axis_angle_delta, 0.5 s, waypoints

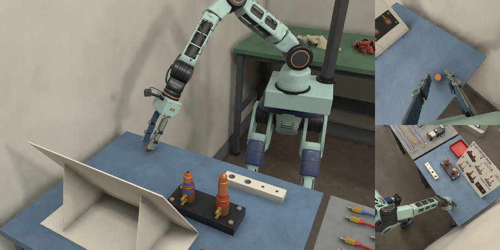R 519 -454 45, 37 -35 -86, -69 -73 0, 42. Camera 1476 60 772, -80 -30 -53, -34 94 -3

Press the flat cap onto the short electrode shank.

position: 0.0 0.1 -1.8; rotation: -0.97 -0.18 0.18 0.1
